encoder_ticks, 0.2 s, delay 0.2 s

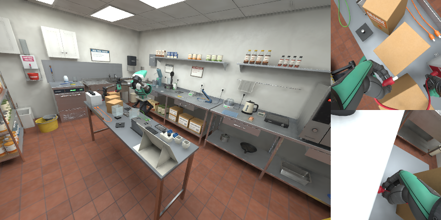R joints 96 31 -93 59 -105 95 -50, 631 -257 918, 13 31 -94, -17 -93 -33, 0, tips 14 44 123, 24 55 126, 6 45 124, -9 40 58, -21 41 53. L joints 140 5 -115 84 -49 73 -19, 461 -117 1098, 14 -66 -74, 0 -75 66, 16, tips 15 -32 124, 23 -63 125, 6 -63 125, -10 -43 56, -22 -42 51. Torso joints 244. Base. Camera 1371 1923 1679, -68 -62 -38, -70 71 9
3135,2398,995,2718,850,3132,1483,0,14,44,123,24,55,126,6,45,124,-9,40,58,-21,41,53,3639,2101,740,3008,1496,2873,1836,16,15,-32,124,23,-63,125,6,-63,125,-10,-43,56,-22,-42,51,244,0,0,2048

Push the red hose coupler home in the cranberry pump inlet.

3136,2365,996,2657,845,3116,1458,0,21,79,103,18,34,116,4,30,113,-10,41,57,-21,41,52,3634,2099,738,3000,1496,2875,1830,1,18,-60,113,21,-48,120,5,-50,120,-10,-44,55,-21,-41,51,244,0,0,2048
